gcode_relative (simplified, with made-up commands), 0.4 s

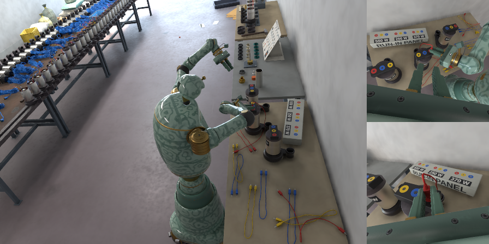R 519 161 249, 92 13 -37, 15 -99 1, 12. L 449 338 479, 37 -59 -72, -84 -54 0, 19. Base. Camera -113 -1324 1428, 8 79 -61, 96 -23 -17

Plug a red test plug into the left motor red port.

T1 G91 G1 X0.8 Y-0.9 Z-6.1 A1.1 B1.2 C0.0 S0.0
T2 G91 G1 X-0.3 Y0.0 Z0.1
